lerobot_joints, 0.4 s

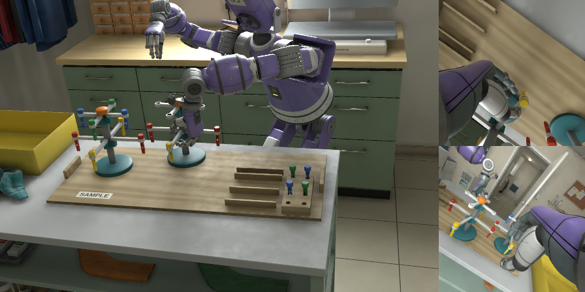R joints 150 108 -77 127 120 -69 -9, 354 -323 305, 31 22 -93, 76 53 38, 46, tips 15 16 124, 24 77 125, 6 77 125, -10 40 66. L joints 143 27 -115 74 126 -72 141, 605 53 171, 14 -79 -60, 17 -58 80, 26, tips 14 -26 124, 24 -67 125, 6 -67 125, -10 -40 66. Torso joints 380. Base. Camera 1511 1239 934, -59 -65 -48, -70 71 -9
{"right_j1.pos": 149.6, "right_j2.pos": 108.4, "right_j3.pos": -77.2, "right_j4.pos": 126.8, "right_j5.pos": 119.6, "right_j6.pos": -69.4, "right_j7.pos": -9.2, "right_grip.pos": 48, "right_thumb_x.pos": 14.8, "right_thumb_y.pos": 16.2, "right_thumb_z.pos": 124.1, "right_index_x.pos": 24.1, "right_index_y.pos": 77.2, "right_index_z.pos": 125.1, "right_middle_x.pos": 6.3, "right_middle_y.pos": 77.0, "right_middle_z.pos": 125.0, "right_ring_x.pos": -9.8, "right_ring_y.pos": 40.2, "right_ring_z.pos": 65.8, "left_j1.pos": 143.1, "left_j2.pos": 27.0, "left_j3.pos": -114.8, "left_j4.pos": 73.8, "left_j5.pos": 126.0, "left_j6.pos": -72.5, "left_j7.pos": 140.8, "left_grip.pos": 27, "left_thumb_x.pos": 14.5, "left_thumb_y.pos": -26.4, "left_thumb_z.pos": 124.0, "left_index_x.pos": 23.9, "left_index_y.pos": -67.3, "left_index_z.pos": 125.1, "left_middle_x.pos": 5.8, "left_middle_y.pos": -66.7, "left_middle_z.pos": 125.4, "left_ring_x.pos": -9.7, "left_ring_y.pos": -40.1, "left_ring_z.pos": 65.6, "t1.pos": 380.2, "forward.pos": 0.0, "left.pos": 0.0, "turn_left.pos": 0.0}

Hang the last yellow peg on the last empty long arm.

{"right_j1.pos": 149.6, "right_j2.pos": 108.4, "right_j3.pos": -77.2, "right_j4.pos": 126.8, "right_j5.pos": 119.6, "right_j6.pos": -69.4, "right_j7.pos": -9.2, "right_grip.pos": 48, "right_thumb_x.pos": 14.4, "right_thumb_y.pos": 16.0, "right_thumb_z.pos": 124.0, "right_index_x.pos": 24.1, "right_index_y.pos": 77.6, "right_index_z.pos": 125.2, "right_middle_x.pos": 6.3, "right_middle_y.pos": 76.9, "right_middle_z.pos": 125.0, "right_ring_x.pos": -9.8, "right_ring_y.pos": 40.1, "right_ring_z.pos": 65.4, "left_j1.pos": 140.8, "left_j2.pos": 20.4, "left_j3.pos": -112.2, "left_j4.pos": 61.7, "left_j5.pos": 124.1, "left_j6.pos": -83.5, "left_j7.pos": 121.2, "left_grip.pos": 27, "left_thumb_x.pos": 14.6, "left_thumb_y.pos": -26.7, "left_thumb_z.pos": 124.2, "left_index_x.pos": 23.8, "left_index_y.pos": -67.3, "left_index_z.pos": 125.1, "left_middle_x.pos": 5.7, "left_middle_y.pos": -66.5, "left_middle_z.pos": 125.2, "left_ring_x.pos": -9.8, "left_ring_y.pos": -40.7, "left_ring_z.pos": 65.1, "t1.pos": 380.2, "forward.pos": -0.1, "left.pos": 0.1, "turn_left.pos": 0.0}
